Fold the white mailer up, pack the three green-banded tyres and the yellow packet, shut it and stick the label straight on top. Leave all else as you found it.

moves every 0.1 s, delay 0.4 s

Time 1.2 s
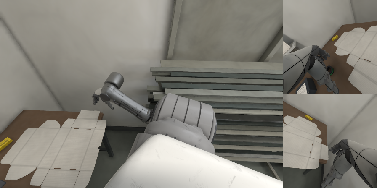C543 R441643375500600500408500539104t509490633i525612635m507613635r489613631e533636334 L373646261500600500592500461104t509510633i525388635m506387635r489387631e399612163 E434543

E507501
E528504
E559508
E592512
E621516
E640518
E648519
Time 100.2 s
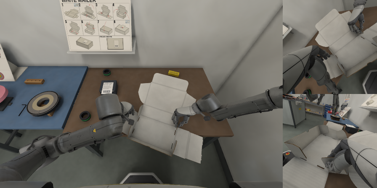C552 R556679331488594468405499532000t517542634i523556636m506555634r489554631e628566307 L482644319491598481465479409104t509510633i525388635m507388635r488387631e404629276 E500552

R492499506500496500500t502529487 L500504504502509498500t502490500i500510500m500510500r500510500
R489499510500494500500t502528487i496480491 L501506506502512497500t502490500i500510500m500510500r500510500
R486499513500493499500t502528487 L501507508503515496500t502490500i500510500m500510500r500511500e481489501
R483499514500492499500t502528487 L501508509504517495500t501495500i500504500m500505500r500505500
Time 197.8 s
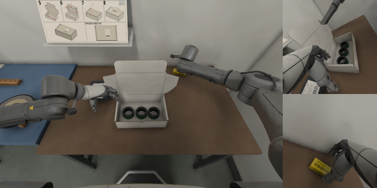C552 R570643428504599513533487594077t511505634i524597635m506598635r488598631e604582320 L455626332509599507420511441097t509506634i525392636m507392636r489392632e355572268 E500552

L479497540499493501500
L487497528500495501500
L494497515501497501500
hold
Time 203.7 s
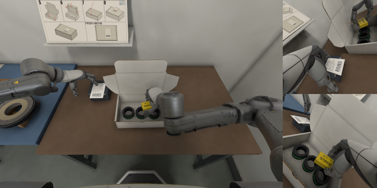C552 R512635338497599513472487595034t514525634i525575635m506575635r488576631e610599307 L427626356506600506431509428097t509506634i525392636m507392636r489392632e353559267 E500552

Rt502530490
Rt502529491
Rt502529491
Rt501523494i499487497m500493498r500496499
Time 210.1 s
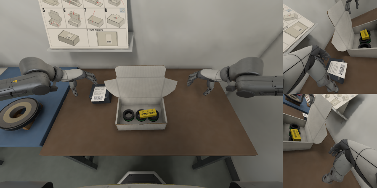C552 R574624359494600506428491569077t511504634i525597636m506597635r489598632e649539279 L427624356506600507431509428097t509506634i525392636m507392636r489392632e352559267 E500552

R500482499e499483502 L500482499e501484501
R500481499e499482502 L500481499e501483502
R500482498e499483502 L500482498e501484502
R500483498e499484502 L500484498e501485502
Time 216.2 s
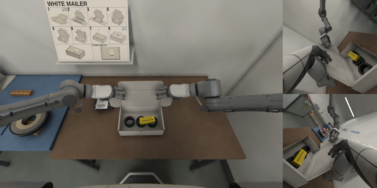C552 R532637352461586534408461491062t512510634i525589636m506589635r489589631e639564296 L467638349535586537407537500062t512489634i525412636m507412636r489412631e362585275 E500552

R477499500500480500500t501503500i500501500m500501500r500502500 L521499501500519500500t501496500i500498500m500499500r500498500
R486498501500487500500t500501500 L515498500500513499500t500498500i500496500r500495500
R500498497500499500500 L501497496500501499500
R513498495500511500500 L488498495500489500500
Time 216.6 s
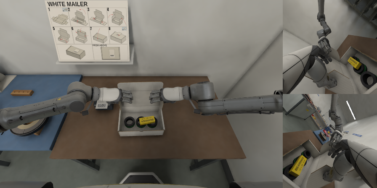C552 R521637346457585531410461483060t512511634i525586636m506587635r488586631e636567299 L478637345539586534408539509060t512490634i525414636m507413635r488414631e366589279 E500552

R523498498500520500500 L478498498500480500500
R527496502499521501500 L475496501499480499500t500498500
R526491505498511502500t500502500 L476490502498489498500
R519485504497500502500 L480485503497500497500
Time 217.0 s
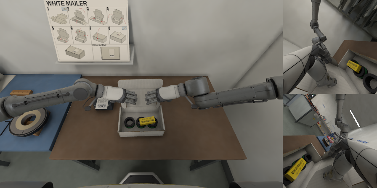C552 R518637345455585526412461474060t512512634i525588636m506588635r488589631e629560307 L482637343543585529410539518060t512488634i525412636m507412635r488411631e369584286 E500552

R510480500495493503500 L487481501495507497500t500500501e492454516
R504479495494490504500t500499500 L494479496494510496500t500501500e497473511
R503477492493489504500e490458519 L499476490493511495500
R512477498489497506500e495466509 L491474496490503493500
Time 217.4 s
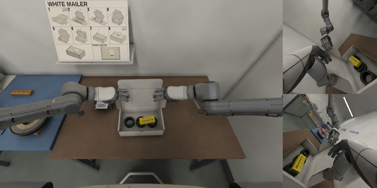C551 R529634348459585533409459493059t512513634i525588636m506588635r488589631e639567294 L471634345537586536409540498058t513486634i525412636m507412635r488411631e362585277 E500552

R522477509484509509500e504479495 L479475507484492490500
R528481517481517510500 L472480515481484489500
R529484520481519509500 L471484518482481490500
R524488517485516507500 L476488516486483492500
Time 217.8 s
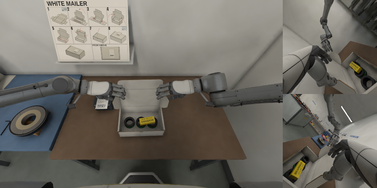C552 R531627345452585521412454486059t512513634i525588636m506588635r488589631e638550298 L469627343545586525411545505059t512487634i525412636m507412635r488411631e360572279 E500552

R516492511490511505500 L483492511490488495500
R508496505495506502500 L491496505494494497500
R503498501
hold
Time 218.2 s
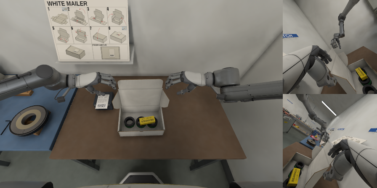C552 R542618352444582509420443520060t512513634i525588636m506589635r488589631e641544294 L458618349555582514422557473059t512487634i525412636m507412636r488411631e356570273 E500552

hold
hold
hold
R498500502499505502500 L501500502499495499500
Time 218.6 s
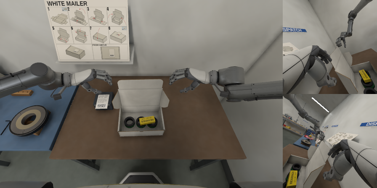C552 R545616354442581508424443530060t512513634i525588636m506589635r488589631e643543291 L454616351557581513427557463059t512487634i525412636m507412636r488411631e355568270 E500552

R497501506498510503500 L502501505497490497500
R497502508497513504500 L503502506497488496500
R497502508496513504500 L503502506497487496500
R497502508496513504500e505530488 L503502507496487496500
R496502509496513504500e505542483 L502502507496487496500
R488503505497510503500 L506501506497489497500
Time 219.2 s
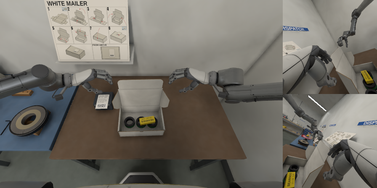C552 R544617356441580510427442536060t512513634i525588636m506589635r488589631e644546290 L455617352558580515431558457059t512487634i525412636m507412635r488411631e355567270 E500552

R486502502498507502500e494584472 L510501504498492498500
R489500502499506502500e487579474 L512500504499494498500
R490500502499506503500e482564482 L513501503499494498500
R486500503499505503500 L514501503498495498500
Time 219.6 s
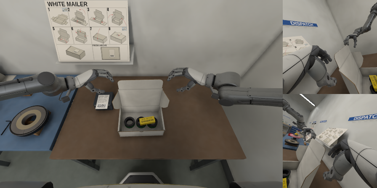C552 R542618360439577516439441552060t512513634i525588636m506589635r488589631e646559284 L456618356560577521444559442059t512487634i525412636m507412636r488411631e355561274 E500552

R475501502 L523501502498498498500
R465500500500499502500 L533500502500502498500
R469500498501494503500 L531500500501506498500
R481500497501490503500e502475526 L520500499501509498500
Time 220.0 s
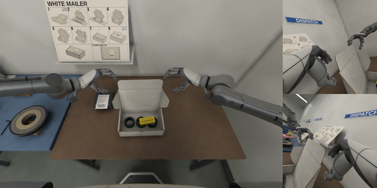C552 R537619362438576519446441559060t512513634i525588636m506589635r488589631e643589274 L461618358560576526453560435059t512487634i525412636m507412636r488411631e358554282 E500552

R488501496502488502500e509454533 L513500497502511498500
R493501497502490501500 L510500496502511498500
R498500498502491501500e503468523 L505500497503510499500
R499498496503491501500e496497509 L501500498504509499500
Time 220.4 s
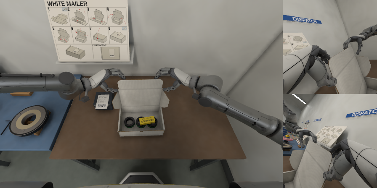C552 R525619362435574517447439559060t512513634i525588636m506589635r488589631e634600277 L472619360563574524454560435059t512487634i525412636m507412636r488411631e364555291 E500552

R498496495504490501500 L501500497504509499500e503543485
R500499496504490500500 L500500496503509499500
R500500496503490500500 L501500496504509499500
R499500494508488499500 L502501494508511501500
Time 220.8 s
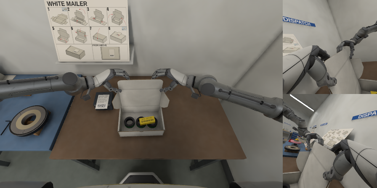C552 R522620361431572509440437549060t512513634i525588636m506589635r488589631e637585288 L477619359567572516445563445059t512487634i525412636m507412636r488411631e364567289 E500552

R498501489516485496500 L503501489516515504500
R499503483522482495500 L503502484522518506500
R500506479523480494500 L502505480523520507500e508516499
R499508482520477494500t500501500 L502507483520522507500
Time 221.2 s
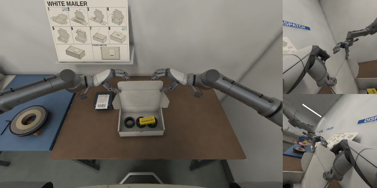C552 R521620360430571505435434538060t512513634i525588636m506589635r488589631e633593287 L477620358569571511440565455059t512487634i525412636m507412635r488411631e366582283 E500552

R498508489516474494500i502498500 L503508490516526506500
R501509494514478492500 L500508494515522508500i501501500
R508510494516488489500 L493508493516512512500t500499500
R516509490517500486500i503496500 L485508488515501515500
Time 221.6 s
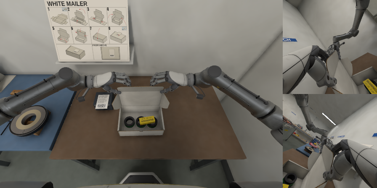C552 R521621354433573507426432500060t512513634i523590635m506589635r488589631e629600286 L478621352566574514427567491060t512487634i524411635m507412635r488411631e368591281 E500552

R522507487515509484500i502494500 L480506486513491517500
R522506488512515484500t499493501 L480506487511485517500i501503500
R517507491509518487500t499493501i501494500 L485506490509482513500t499505501
R513509493507519491500t499494500i500494500 L490507491507481509500
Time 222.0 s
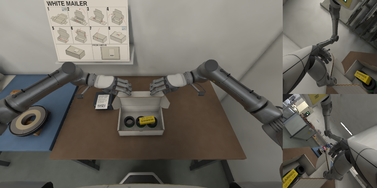C552 R522625350439579508425445465057t513517634i524592635m506589635r488589631e626600289 L477625348560579514421555527058t513485634i525409635m507412635r488411631e372592283 E500552

R508511494507519496500t500499500 L494509491506481504500t500501500i500503500e497529467
R503512493507519501500 L498511491507481499500
R501505494503512506500t500502500i499494500 L499505493504488494500t500499500i499500500
R502494497497503508500 L500493497498498491500t500499500i499499500
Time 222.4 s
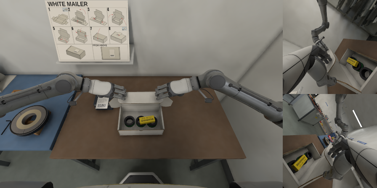C551 R531628348457586529411466470059t513514634i526590635m506589635r488589631e637592282 L469628346539586533408534520059t513486634i525410635m507412635r488411631e362580278 E500552

R502485505490504509500e506484509 L500483505490496490500i499498500
R500480511483513510500i500497499 L500478511484487489500
R498478512480522509500 L502478511481479490500i500499500
R497479511480527506500 L502479511480474492500
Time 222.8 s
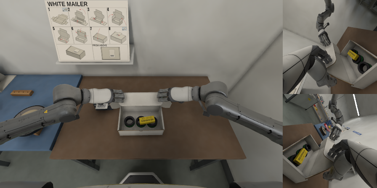C551 R534632346469583546405469492060t512512634i526588636m506589635r488589631e640599270 L466632343526584548405531497059t512488634i525413635m507412635r488411631e362594264 E500552

R497484515480528504500i499500500 L502485515480472495500
R496490522479528503500i499502501 L502491521480473496500
R496496524483523502500i500504501 L502497524483478498500
R497500521488516501500 L502501521488484499500
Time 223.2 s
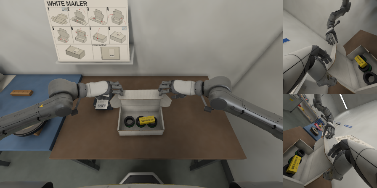C552 R534625348464587533411458516058t512513634i525585635m506589635r488589631e639598271 L466624345532588536413542475059t512487634i524411635m507412635r488411631e362594264 E500552

R499500511494509500500 L501500511494491500500
R499498502498504500500 L501499502
hold
hold
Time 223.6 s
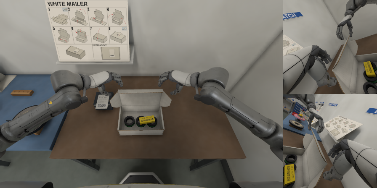C552 R533621357471594518426466558059t512513634i525587636m506589635r488589631e628609277 L466621353528594520433534434059t512487634i525411635m507412636r488411631e373607270 E500552

R500507502501496499500 L500506502501504501500
R500516505501492499500 L500515506501509502500
R500525505502491498500 L500525507501511502500
R499530502502493498500 L501529504502508501500
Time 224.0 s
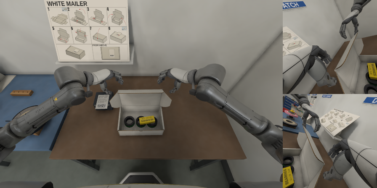C552 R532621359472595515431469566059t512513634i525588636m506589635r488589631e625610279 L466621356526595517439530427059t512487634i525411635m507412636r488411631e376608272 E500552

R492524493503505498500e483526486 L508524494503496502500
R485514483505516499500e468546473 L515515484505486502500
R482506475507512502500e471542468 L518507477507488499500
R484504473508502505500e486525469 L517505474508498495500
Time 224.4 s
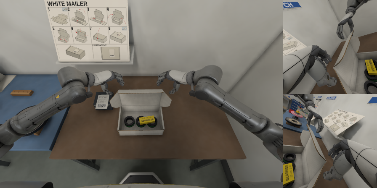C552 R532627361473595514425470559059t512513634i525588636m506589635r488589631e626609280 L466627358526595516431530434059t512487634i525411635m507412636r488411631e375606274 E500552

R490508472508491507500 L511508472508509493500
R497512472508483508500 L505511472508517492500
R500514473506478508500 L501514473506521492500
R501516474503476507500t500502499 L500516474504523493500
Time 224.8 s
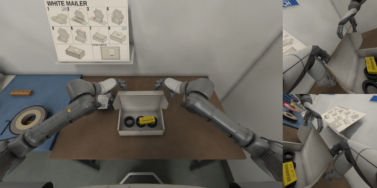C552 R527635356475594523432466565060t512512634i525588636m506589635r488589631e618622270 L471635354523594524437533429060t512487634i525411635m507412635r488411631e383619265 E500552

R501519476501476505500t501503499 L499518476502524495500
R502520480499479502500 L499519479500522497500
R503516486499485500500t501504500 L498515486499516499500t501496500
R503510491499490499500t501504500 L496510492499510500500t501496499i501501500e494447543
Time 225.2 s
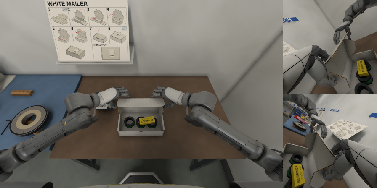C552 R525638346463589527426454549061t512511634i524589636m506589635r488589631e627617262 L475638345535589529430545445061t512488634i525411635m507412635r488411631e375615257 E500552

R501506491499492500500i500498500 L497507493499507501500t501496499e500458536
R500504492499493500500i500497500e498489514 L500503492499506501500e503469529
Ri500496500 Lt500498500e503484516
Rt500502501 Lt500500501i500503500
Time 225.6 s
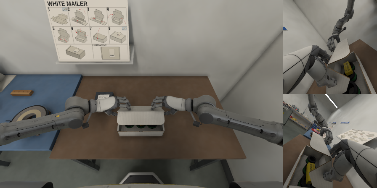C552 R525647336451586514417449522061t512512633i525590636m506589635r488589631e640594276 L475647334548586517419551472062t512489634i524410635m507412636r488411631e363590271 E500552

Ri501495499 Li500501500
Ri501495499 Li500501500
Ri501495499
hold
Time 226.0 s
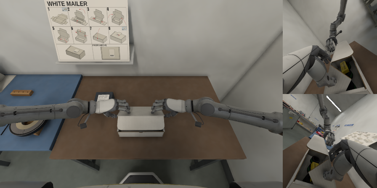C552 R525649334450586510415449515060t513514633i524591636m506589635r488589631e640588281 L474649332549586513417551478059t513486633i525411635m507412636r488411631e363578281 E500552

L502499498
L503499498i500499500
Ri500496501 L502499498
hold
Rt500502499
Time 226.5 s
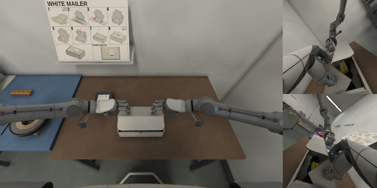C552 R525649334450586509415449515059t512513634i525589635m506589635r488589631e640588281 L475649332549586512416550478059t512487634i525412635m507412636r488411631e363577281 E500552

R500499499 Le502498504
R503495503499505500500 L499494502499496499500e505474520
R507488507497510500500 L495488507497491499500t500497499e508452532
R509478508494512497500 L491481516495490501500e511444533
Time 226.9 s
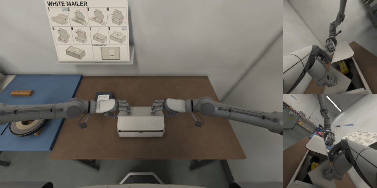C552 R525649334450586509415449515059t512513634i525588636m506589635r488589631e640588281 L475649332549586512416550478060t512488634i525411635m507412636r488411631e363577282 E500552

R509472507490513493500t500499501i500499500 L490478524493491504500t500500499e513445529
R505470505487509485500 L496480531491499510500t500502500e523451534
R499472500483499476500t500499500i500502500e489482538 L505487540489512519500e535466541
R490474497479495471500e478470562 L516501544488519523500t500501501e547487547
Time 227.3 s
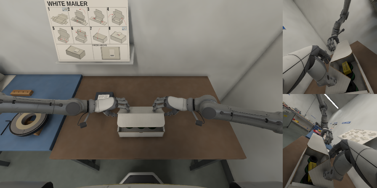C552 R527646336451587510417450524057t513515633i525586636m506589635r488589631e641585281 L474646334549586514419551470058t513486634i525411635m507412636r488411631e365566289 E500552

R482475495477498470500i500502500e465470570 L525516543489517521500e558505550
R474480493482510474500e459484560 L532529535491512517500e563517546
R465488492492525482500i500501500e460508541 L536536526493506512500e563524537
R459495491499535488500e456528529 L535539517496502509500
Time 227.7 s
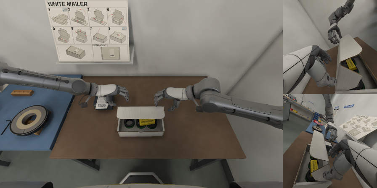C551 R529635337477597494409481537058t513514634i525587636m506589635r488589631e640586284 L472640349532595499410531470059t512487633i525411635m507412636r488411631e373547304 E500552

R457500492502539492500e449536525 L532541512498501507500
R457505494503540494500 L525542507499500505500
R457509494504540495500 L515541500
R465514491505532497500 L507533492501499501500
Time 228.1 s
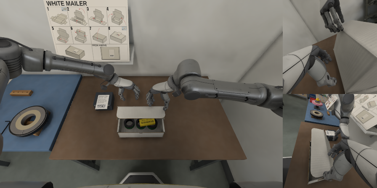C552 R518629333504597474420518558059t513513634i525588636m506589635r488589631e625580304 L485654361510598482402507481059t512487634i525411635m507412636r488410631e397553321 E500552

R479521484508519499500 L501521487
R492526479512508501500 L501509487501500500500
R499528478515502503500 L501503492
R502528481519500504500e509524474
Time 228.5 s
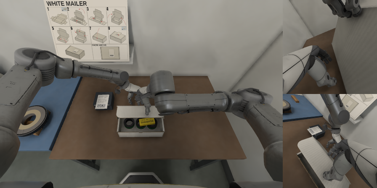C552 R501631331497597477466520592059t512513634i525589636m506589635r488589631e601595314 L493671364504598479402500482059t512487634i525411635m507412636r488410631e413566327 E500552

R502528483523500505500e511524471
R501526488524499505500t500501501e511521472
R500524496522499505500t500502501e510516477
R501522504516499504500
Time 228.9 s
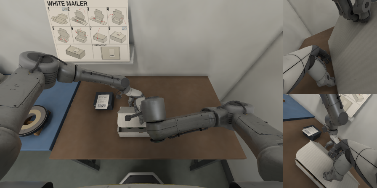C552 R498642325492600496477502597060t512512634i525589636m506589635r488589631e594608309 L494675361504598479402500482059t512487634i525411635m507412636r488410631e415569327 E500552

R501520509509499502500
R501520509507500501500t501504500
R501522502511500502500
R501520495509499502500t501505500e502508489
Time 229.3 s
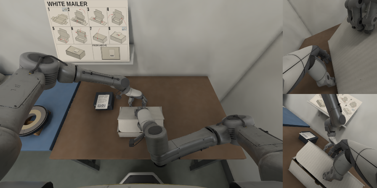C552 R498651323485595527478470593062t512511634i525589636m506589635r488589631e598617298 L494675361504598479402500482059t512487634i525411635m507412636r488410631e415570327 E500552

R500515494500499500500e501503496
R499510498489500498500t501506500e499497505 Li500501500
R499505500480500495500t501506499e497492513
R499502500481500495500t501507499e497490515
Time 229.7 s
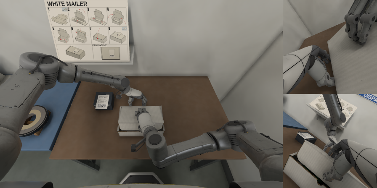C552 R498659325482590539479458588062t512511634i525589636m506589635r488589631e599619293 L494675361504598479402500482060t512487634i525411635m507412636r488410631e415570327 E500552

R499501500489500497500t501506499
Rm500498500 Lt500499499
hold
R500501498499499500500
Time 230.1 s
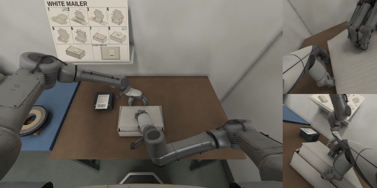C552 R497662324486596523478474594061t512512634i525589636m506590635r488589631e599619295 L494675361504598479402500482060t512487634i525411635m507412636r488410631e415570327 E500552

Rm501497501
hold
R500502499495500499500
R499505500487500497500t500503500m501496500 Lt500499501
R499507500482499496500
